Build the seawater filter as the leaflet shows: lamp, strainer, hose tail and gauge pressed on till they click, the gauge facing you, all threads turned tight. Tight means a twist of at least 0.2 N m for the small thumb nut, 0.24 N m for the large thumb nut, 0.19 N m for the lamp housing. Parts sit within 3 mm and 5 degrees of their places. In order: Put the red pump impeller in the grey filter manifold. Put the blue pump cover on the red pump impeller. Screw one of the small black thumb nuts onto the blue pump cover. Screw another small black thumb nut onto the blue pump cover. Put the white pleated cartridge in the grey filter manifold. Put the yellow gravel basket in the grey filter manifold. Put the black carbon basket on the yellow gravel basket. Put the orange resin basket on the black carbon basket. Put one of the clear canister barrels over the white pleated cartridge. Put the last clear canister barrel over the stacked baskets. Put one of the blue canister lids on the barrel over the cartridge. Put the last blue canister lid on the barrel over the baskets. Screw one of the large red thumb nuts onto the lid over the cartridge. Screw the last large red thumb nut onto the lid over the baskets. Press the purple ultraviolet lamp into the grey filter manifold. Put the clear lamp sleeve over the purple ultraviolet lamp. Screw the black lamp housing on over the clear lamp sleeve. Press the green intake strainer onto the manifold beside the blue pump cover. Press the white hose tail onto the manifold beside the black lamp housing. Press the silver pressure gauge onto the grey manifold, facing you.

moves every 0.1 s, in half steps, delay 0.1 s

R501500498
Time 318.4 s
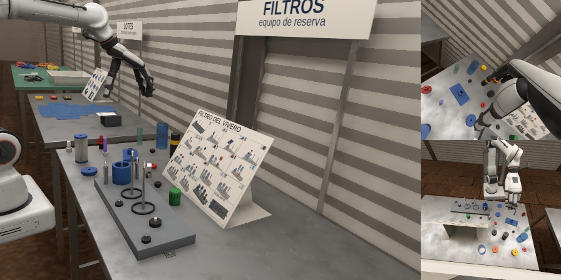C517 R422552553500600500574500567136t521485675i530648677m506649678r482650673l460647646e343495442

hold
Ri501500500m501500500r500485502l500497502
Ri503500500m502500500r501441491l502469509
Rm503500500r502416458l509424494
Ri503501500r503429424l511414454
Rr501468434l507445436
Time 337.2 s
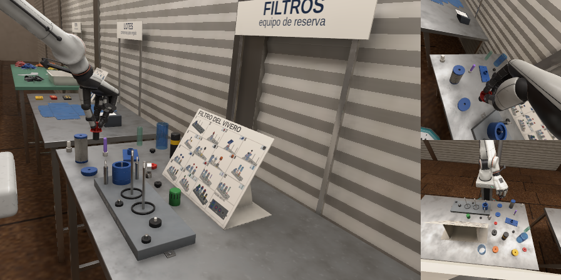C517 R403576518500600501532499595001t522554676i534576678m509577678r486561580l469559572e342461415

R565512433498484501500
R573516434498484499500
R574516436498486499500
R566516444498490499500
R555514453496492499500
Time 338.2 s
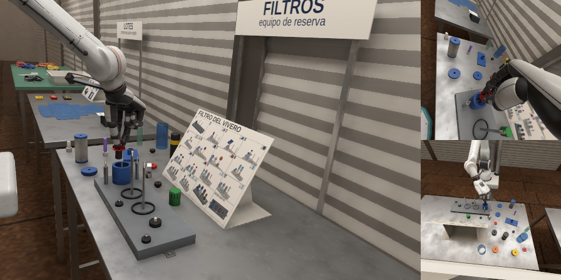C517 R431582492499600500513500599001t522554676i534576678m509577678r486561580l469559572e354460426

hold
hold
hold
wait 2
R500500500
hold
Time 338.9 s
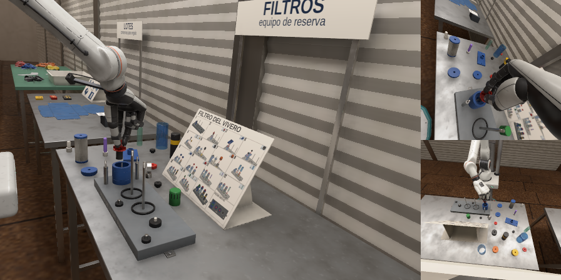C517 R432582492500600500513500599001t522554676i534576678m509577678r486561580l469559572e354460426

hold
hold
R500502500
R502504501502500499500
R504506501506498500500
R504508499506500500500
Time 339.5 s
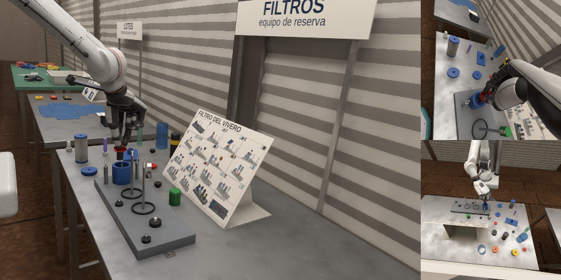C517 R432583493500600501513499599001t522554676i534576678m509577678r486561580l469559572e354460426

R504508501506500500500
R501508502
R502508501
R500510500
R501510498
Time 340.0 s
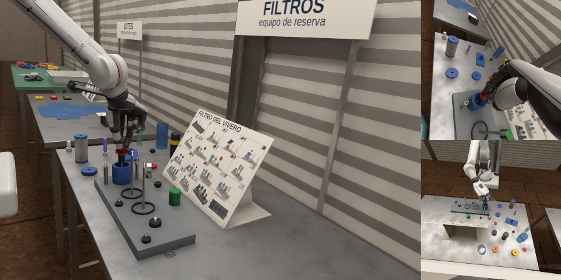C517 R433585493500600505513495599001t522554676i534576678m509577678r486561580l469559572e357461427

R499510498
R499508498
R498508499
hold
hold
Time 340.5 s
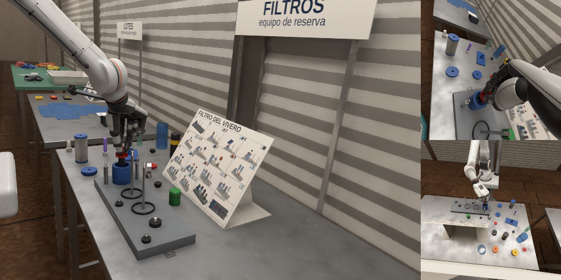C517 R433588493500600505513495599001t522554676i534576678m509577678r486561580l469559572e359461428

R501500498
hold
hold
R498510499t500510497
R498528499502502501500
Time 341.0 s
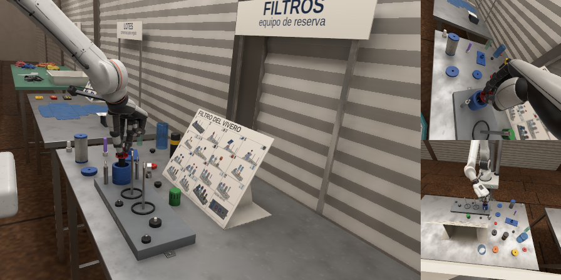C517 R433588493500600505513495599001t522554676i534576678m509577678r486561580l469559572e360461428

R499542498
R501542498
R499534498
R499524498
R499512498
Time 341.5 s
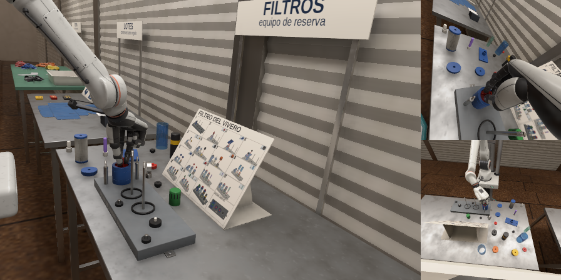C517 R433599493499600505513495599001t522554676i534576678m509577678r486561580l469559572e367462431

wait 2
Rt500509498i498494498m500495498
Rt500504499i499497499m500498499
Rt500500499i500501500m500501500
Rt500499500i500501500
Rt500498500i500502500m500502500
Rt500498500i500502500m500502500
Rt500495500i500504500m500504500
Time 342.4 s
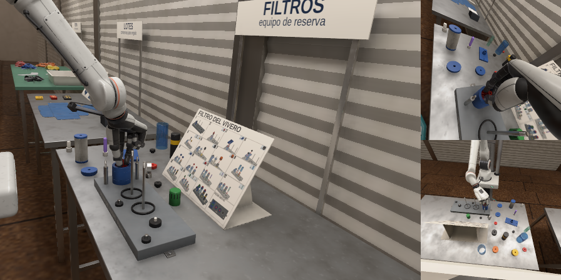C517 R433599493500600506513494599004t521553676i535578678m509579678r486561580l469559572e368462431

Rt500488501i501512500m500511500r500499502l501498505
Rt500486501i500511500r500497509l500498504
Rt500485501i500512500m500506500r500498506l501497508
Rt499485502i499510501m500503501
R499504498i499506501r500499507l501498506
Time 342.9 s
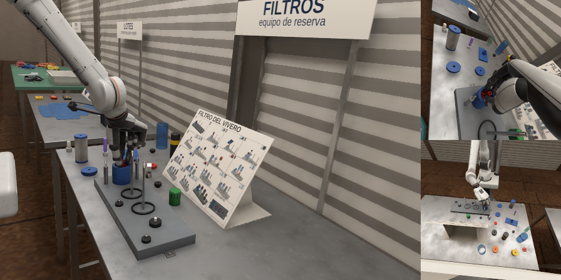C517 R433599494500600506513494599019t522549674i534589677m509589677r486558586l469557577e368462431

Rt500495502i499500500m500501500l501500504
Rt500501501i500495500m500498500r500499503l501501501
Rt501507500i500493499m500496499r500500496l501501497
Rt501507499i500494499
R496488499i499494499m500496499r500500496l501501496
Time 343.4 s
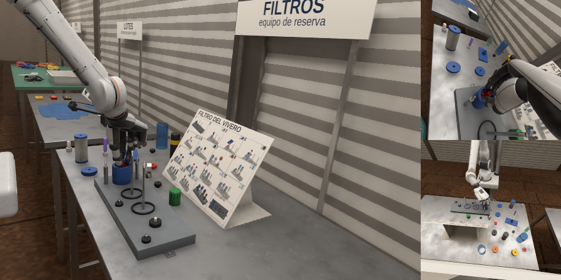C517 R433599494500600506513494599019t522549675i534591678m509587677r486557591l470556582e368462431

R492464506500500500500t499490502i500501500m500505501r500500503l500500503
R479450531t499481503i500509501m500511502r500500503
R462454562t499478502i501513501m500514501l500500504
R451464584t500489501r500500503l500500502
R451472590t500497500i500504500
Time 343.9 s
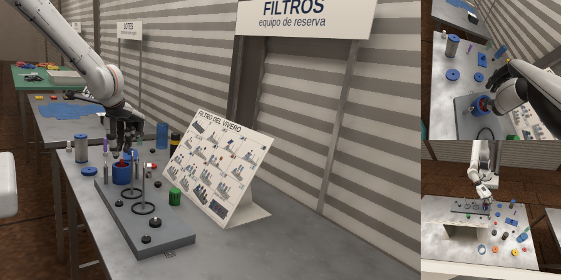C517 R429591500500600506514494599037t521536677i533595678m509595678r486557591l470556583e360461429

R460478597502504501500l500499501
R471482602502510501500
R482486601502518501500
R490490593500524500500
R497492582501524498500
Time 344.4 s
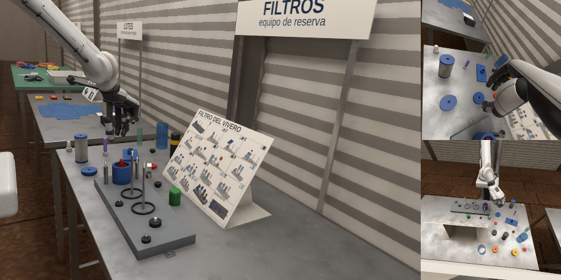C517 R419586527500600504521496598044t521533677i533599678m509599677r486557594l470555585e358461433

R500494566502522499500
R500496550502518499500
R502494542502518499500
R502496542502518499500
R502498542502516499500
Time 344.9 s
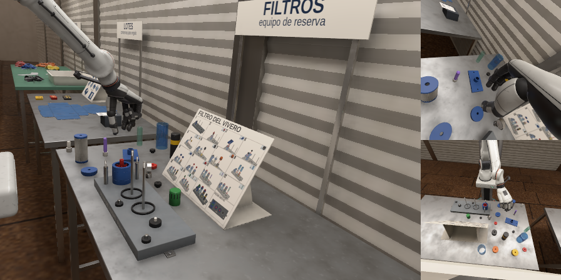C517 R419585544500600503540497592044t521533677i533599678m509599677r486557594l470555585e361463441

R502502538500514500500
R502502538500516500500
R502504538500516500500
R502504536501516498500
R502512538500518500500
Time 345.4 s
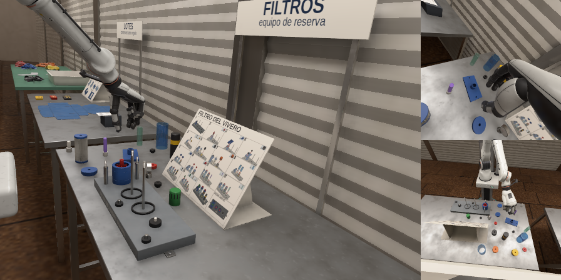C517 R420586556500600502553498585044t521533677i533599678m509599677r486557594l470555585e363465449

R502520542500520500500
R504524543500520500500
R504532543501522498500
R504554543499526498500
R504570538498526499500
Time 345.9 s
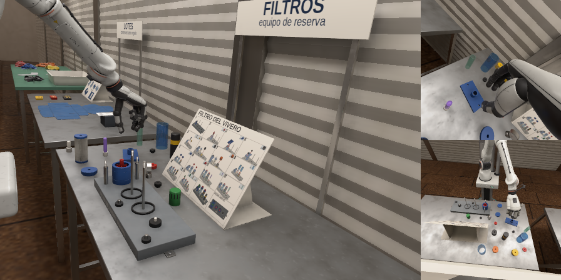C517 R421592567500600501568499574044t521533677i533599678m509599677r486557594l470555585e366470461

R504568524500522500500
R504554509502516499500
R500538500502510499500
R499524498
R499508498500502500500
